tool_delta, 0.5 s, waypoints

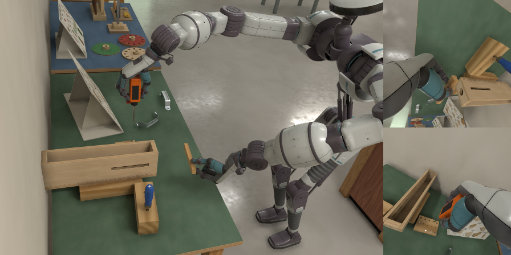R -128 753 1183, 3 100 1, -97 3 -23, 36, tips 22 31 153, 31 86 155, 6 87 155. L 134 926 1002, -93 8 36, -10 -99 -4, 5, tips 22 -40 153, 24 -76 155, 9 -56 79. Base. Camera 1888, 8 60 80, 99 -13 0

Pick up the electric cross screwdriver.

R517507520498500496485t506537487i499473491m500487495 L488507531500503499495t503480494i503520493m500500500 B500500500
